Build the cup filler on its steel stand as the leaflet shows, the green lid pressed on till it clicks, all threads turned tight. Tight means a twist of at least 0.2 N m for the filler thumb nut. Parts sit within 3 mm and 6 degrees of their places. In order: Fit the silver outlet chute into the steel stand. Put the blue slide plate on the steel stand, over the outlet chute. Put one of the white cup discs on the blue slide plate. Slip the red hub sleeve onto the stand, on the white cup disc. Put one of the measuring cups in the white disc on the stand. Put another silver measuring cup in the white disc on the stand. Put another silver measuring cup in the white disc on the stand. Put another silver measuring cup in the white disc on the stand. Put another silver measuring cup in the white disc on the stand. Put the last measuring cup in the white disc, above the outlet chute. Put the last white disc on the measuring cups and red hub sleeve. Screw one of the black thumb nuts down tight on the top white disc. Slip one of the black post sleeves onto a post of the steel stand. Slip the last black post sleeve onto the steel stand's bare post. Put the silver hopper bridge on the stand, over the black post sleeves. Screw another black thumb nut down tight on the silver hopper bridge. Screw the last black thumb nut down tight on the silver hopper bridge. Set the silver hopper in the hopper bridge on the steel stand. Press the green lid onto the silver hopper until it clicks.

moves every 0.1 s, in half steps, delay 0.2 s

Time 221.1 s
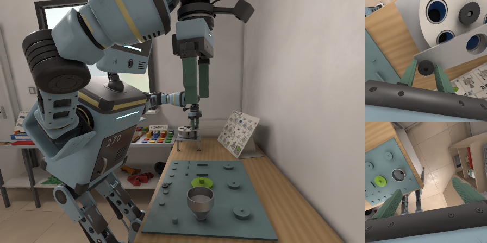C513 R503511338500600500471500404110e434490342 L515588577500600500560500580039e441531600

L500500500501398502500
L502500499500398500500
L500500500500398500500
L500500500500398500500
L500500500500398500500
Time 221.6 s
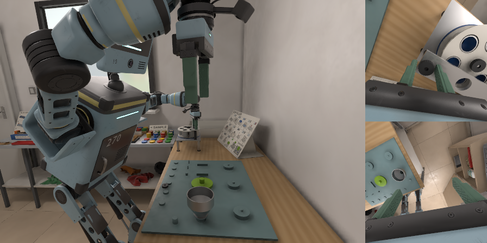C513 R503510338500600500471500404110e434490342 L515588577500600500468500595039e442531600

L500500500500398500500e498504501
L500500500498398501500
L500500500498398501500
L500500500501404502500
L500500500501440502500
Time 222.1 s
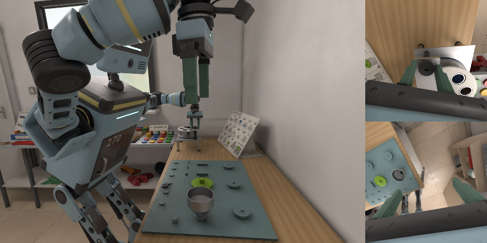C513 R503511338500600500471500404110e434490342 L515588577500600500404500528039e441531600

hold
hold
L500500500500500500481
hold
L500500500
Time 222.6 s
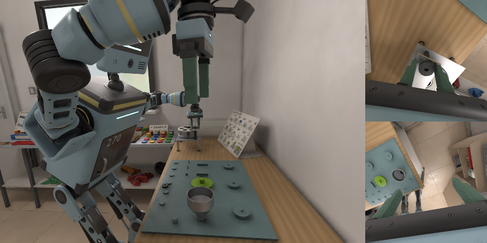C513 R503511338500600500471500404110e434490342 L515588577500600500402500482039e442530600

hold
L500500500499508498500
L500500500499544498500e498506501
L500500500500582500500
L502500499501598497500
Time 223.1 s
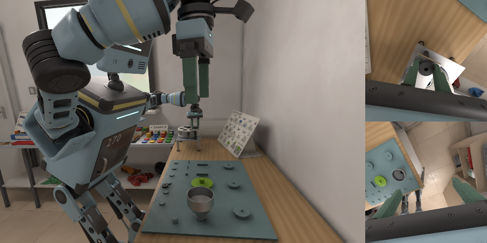C513 R503511338500600500471500404110e434490342 L514588577500600500401500484031e441530600

L502500499501602497500
L500500500499602498500
L500500500499602498500e498504501
L502500499499602498500
L502500499499602498500
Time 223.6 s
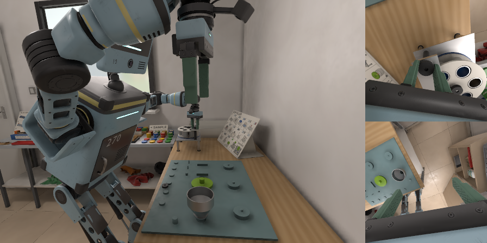C513 R503511338500600500471500404110e434490342 L514588577499600500425499566031e442531600

L502500499499602498500
L502500499499602498500
L502500499499602498500e498504501
L500498500499604498500
L502498499497602499500
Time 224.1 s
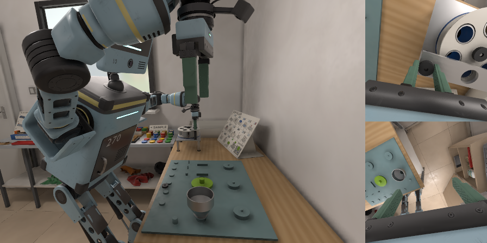C513 R503511338500600500471500404110e434490342 L514588577499600501511499599031e442531600

L502498499497602499500
L502498499499602498500
L502498499499602498500e498504501
L500498500500604500500
L502498499500602500500
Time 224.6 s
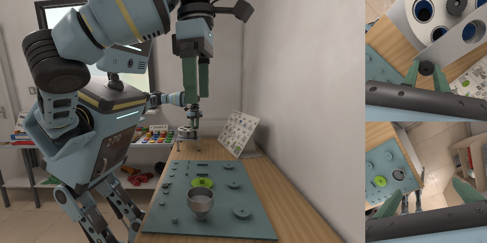C513 R503510338500600500471500404110e434490342 L514588577500600501588500548031e441531600

L502498499500602500500
L502498499499604498500
L500498500500602500500e498502501
L500498500500602500500
L502498499499602498500
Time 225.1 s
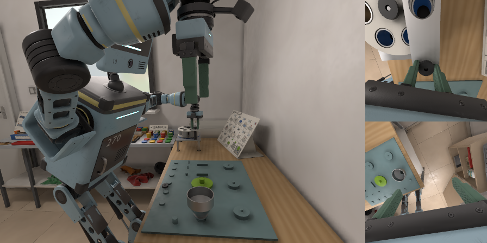C513 R503510338500600500471500404110e434490342 L514588577500600500589500455031e441531600

L502498499499602498500
L500498500499602498500e498506501
L500498500499596498500
L500498500499560498500
hold
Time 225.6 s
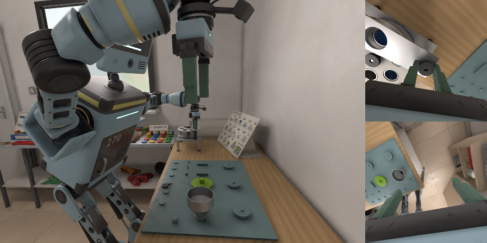C513 R503511338500600500471500404110e434490342 L514588577500600500514500401031e441531600

hold
L500498500500500500500
hold
L500498500500500500510
L500498500500500500508
hold
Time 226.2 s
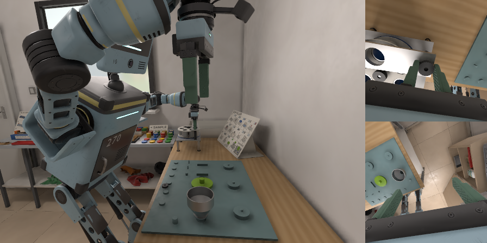C513 R503511338500600500471500404110e434490342 L514588577500600500487500401031e441531600

hold
L500500500498494501500
L500500500498458501500
L500500500500418500500
L500500500500400500500
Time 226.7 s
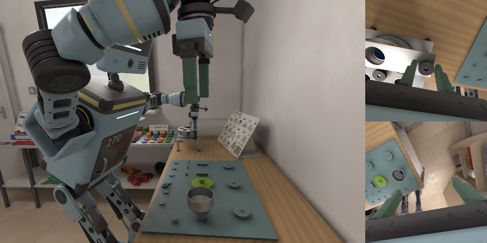C513 R503511338500600500471500404110e434490342 L515588577500600500493500400039e441531600

L500500500500398500500
L500500500500398500500e498504501
L500500500500398500500
L500500500498398501500
L500500500498398501500
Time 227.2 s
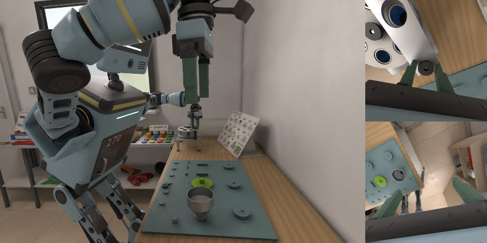C513 R503511338500600500471500404110e434490342 L515588577500600500569500428039e441531600

L500500500501398502500
L500500500501398502500e501508502
L500500500500398500500
L502500499500398500500
L500502500500398500500
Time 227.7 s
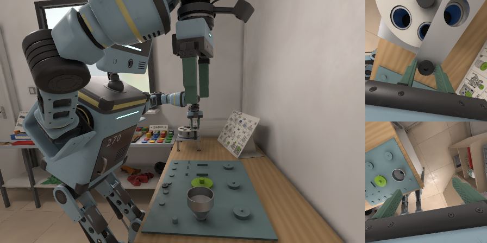C513 R503510338500600500471500404110e434490342 L514588577499600500599501516039e442531600

L500500500500398500500
L500500500500398500500
L500500500500398500500
L500500500500398500500e498504501
L500500500500398500500
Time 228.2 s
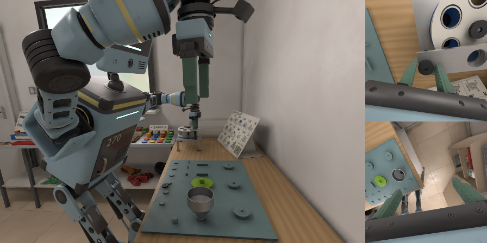C513 R503511338500600500471500404110e434490342 L515588577500600500535500594039e442531600

L500500500500398500500
L499500498498398501500
L499500498498398501500
L500500500501398502500e503506501
L500500500501398502500
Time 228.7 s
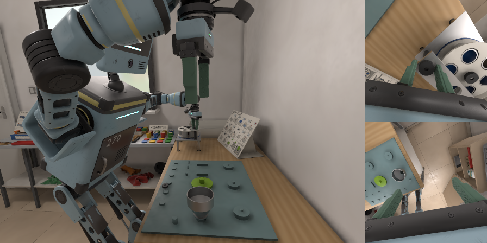C513 R503511338500600500471500404110e434490342 L515588577500600500451500587039e441531600

L500498500500398500500
L500500500500398500500
L500500500500398500500
L500500500500398500500
L500500500500404500500e498504501
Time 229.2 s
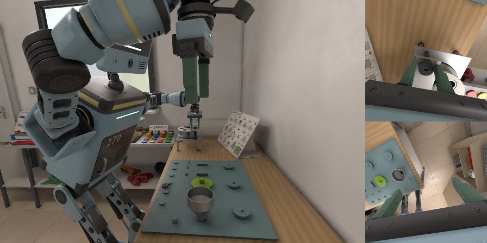C513 R503511338500600500471500404110e434490342 L515588577500600500400500499039e441531600

L500500500498440501500
hold
L500500500500498500500
L500500500500500500481
hold
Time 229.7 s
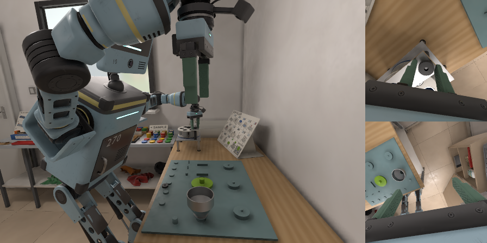C513 R503511338500600500471500404110e434490342 L515588577500600500415500447039e441531600

hold
hold
L500500500500508500500
L500500500500544500500
L500500500500580500500
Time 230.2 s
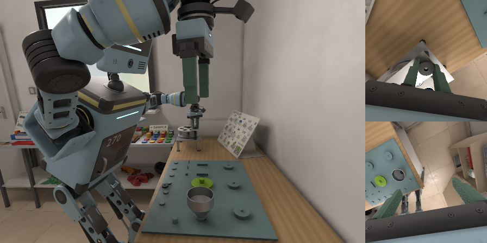C513 R503511338500600500471500404110e434490342 L515588577500600500415500447030e441531600

L500500500502598499500
L501500502502602499500
L501500502500602500500e503506501
L501500502499602498500
L501500502501602497500
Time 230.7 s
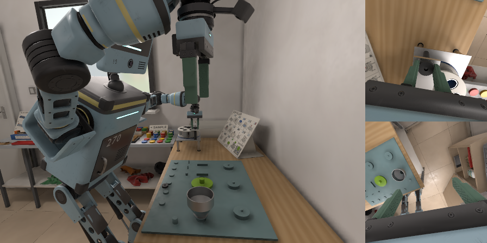C513 R503511338500600500471500404110e434490342 L514588577499600500401499514030e442530600

L501500502501602497500
L503500501499602498500
L503500501499604498500e498504501
L503500501499604498500
L503500501499602498500
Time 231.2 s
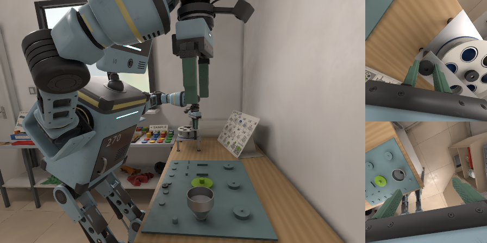C513 R503511338500600500471500404110e434490342 L514588577499600500454499589030e442531600

L502500499499602498500
L502500499499602498500
L502500499499602498500e498504501
L502500499499602498500
L502500499497604499500
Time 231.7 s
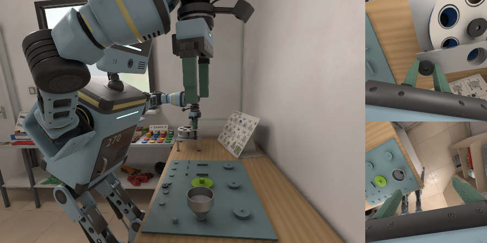C513 R503510338500600500471500404110e434490342 L514588577499600501556500583030e442531600

L502500499497604499500
L502500499499602498500
L502500499500602500500e498502501
L502500499499602498500
L502498499499602498500
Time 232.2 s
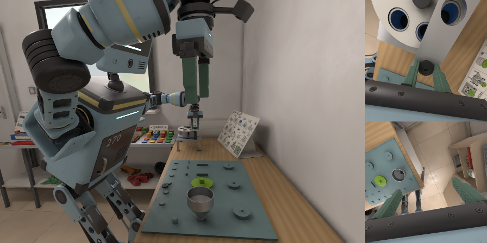C513 R503510338500600500471500404110e434490342 L514588577500600500599500511030e441531600

L502498499499602498500
L501498497499602498500e497506502
L501498497499602498500
L499498498499602498500
L500498500499602498500
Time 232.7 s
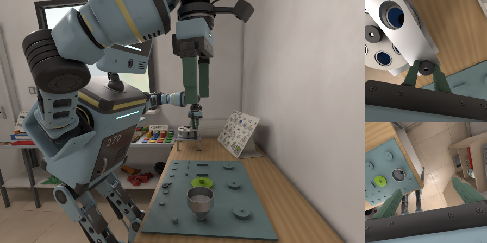C513 R503510338500600500471500404110e434490342 L515588577499600500558501419030e442531600

L500498500499596498500
L500498500499560498500
hold
hold
hold
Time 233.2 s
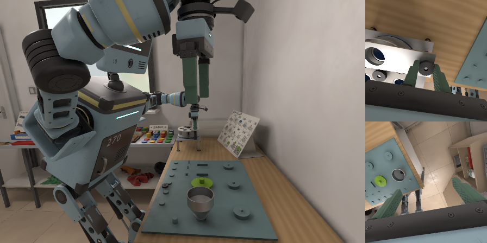C513 R503511338500600500471500404110e434490342 L515588577500600500487500401030e441531600

hold
hold
L500496500498500501500
hold
hold
L500496500500500500510
L500496500500500500509
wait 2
L500502500500494500500
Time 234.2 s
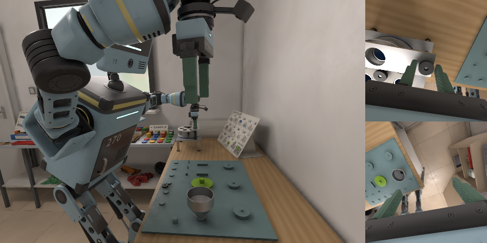C513 R503510338500600500471500404110e434490342 L515588577500600500487500401039e441531600

L500502500500458500500
L500500500498420501500e498504501
L499500498498402501500
L500500500500398500500
L500500500500398500500
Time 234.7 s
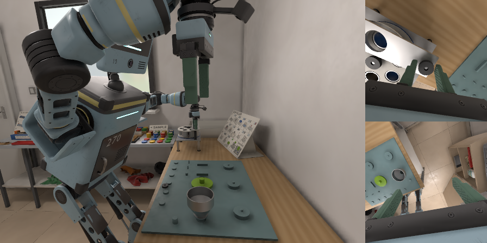C513 R503511338500600500471500404110e434490342 L515588577500600500518500402039e441531600

L500500500500398500500e498502501
L500500500500398500500
L500500500498398501500
L500500500498398501500
L500500500500398500500e498504501
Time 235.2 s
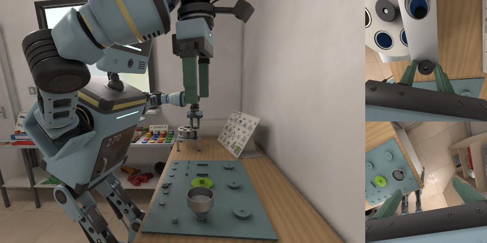C513 R503510338500600500471500404110e434490342 L515588577500600500595500468039e441531600

L500500500501398502500
L500500500500398500500
L500500500500398500500
L500500500500398500500
L500500500498398501500e503506501
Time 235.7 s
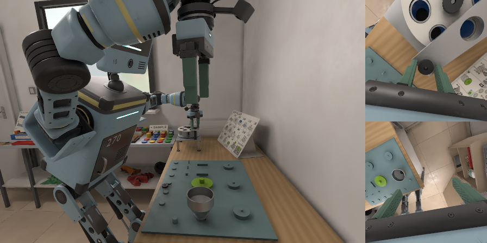C513 R503511338500600500471500404110e434490342 L515588577500600500580500560039e441531600

L500500500498398501500
L500500500500398500500
L497502499501398502500
L500500500501398502500
L500498500500398500500
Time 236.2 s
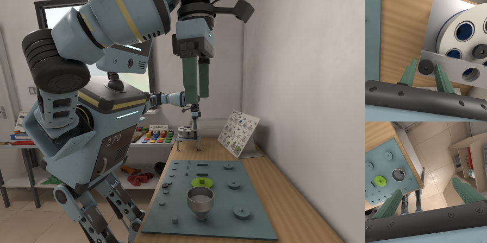C513 R503511338500600500471500404110e434490342 L514588577500600500496500600039e441531600

L500500500500398500500e498506501
L500500500500398500500
L502500499500398500500
L500500500500400500500
L500500500498398501500
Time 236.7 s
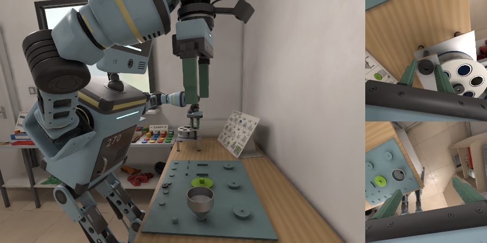C513 R503511338500600500471500404110e434490342 L515588577500600500416500554039e441531600

L500500500498398501500
L500500500501398502500e503506501
L500500500501404502500
L500500500500442500500
L500500500500480500500
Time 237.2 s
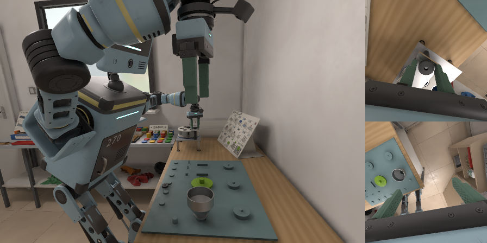C513 R503510338500600500471500404110e434490342 L515588577500600500407500462039e441531600

hold
L500500500500500500481
hold
hold
hold
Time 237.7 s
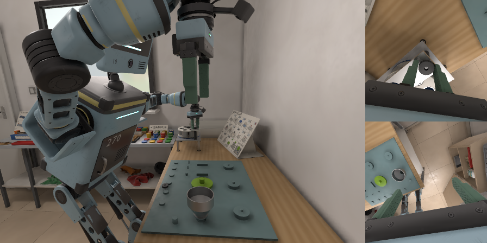C513 R503511338500600500471500404110e434490342 L514588577500600500416500447031e441531600

L500500500500508500500
L500500500500544500500
L500500500500582500500
L500500500500598500500
L500500500500602500500
